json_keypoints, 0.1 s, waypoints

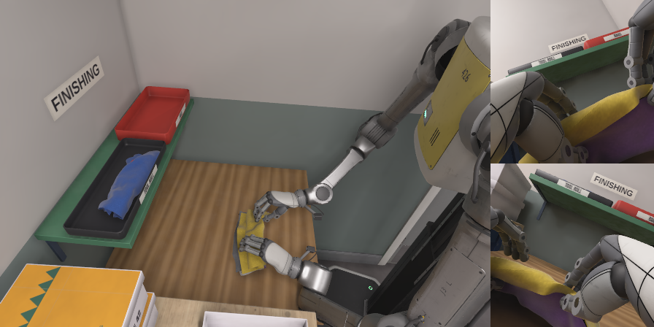R 487 37 77, 53 42 -74, 74 20 64, 2, tips 17 41 134, 24 59 136, 6 59 135, -11 54 132. L 489 149 66, 85 -16 -51, -53 -14 -84, 37, tips 14 -22 134, 25 -76 136, 6 -76 135, -11 -76 131. Base. Camera 363 647 885, 22 -71 -66, -94 -33 4
{"right": {"points": [423.7, -13.7, 166.0, 478.6, 34.6, 70.3, 495.1, 38.9, 84.5], "thumb": [16.9, 40.6, 134.2], "index": [24.3, 58.6, 135.7], "middle": [6.0, 59.3, 135.0], "ring": [-11.1, 54.2, 131.9]}, "left": {"points": [387.5, 168.4, 126.5, 474.0, 145.5, 41.6, 504.2, 153.4, 89.6], "thumb": [13.9, -22.1, 134.0], "index": [24.8, -75.7, 135.6], "middle": [6.4, -75.5, 135.4], "ring": [-11.0, -76.1, 131.3]}, "base": [0.0, 0.0, 0.000]}

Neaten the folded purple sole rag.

{"right": {"points": [423.3, -13.5, 166.2, 479.1, 35.0, 71.1, 493.9, 39.0, 84.0], "thumb": [17.9, 47.6, 132.0], "index": [23.6, 54.3, 134.2], "middle": [5.9, 57.6, 134.3], "ring": [-11.1, 53.9, 131.8]}, "left": {"points": [385.7, 167.8, 125.1, 474.8, 145.1, 44.0, 501.0, 152.0, 86.6], "thumb": [14.9, -26.1, 134.0], "index": [24.8, -72.3, 135.6], "middle": [6.4, -72.2, 135.4], "ring": [-11.0, -72.8, 131.3]}, "base": [-0.2, 0.2, -0.001]}
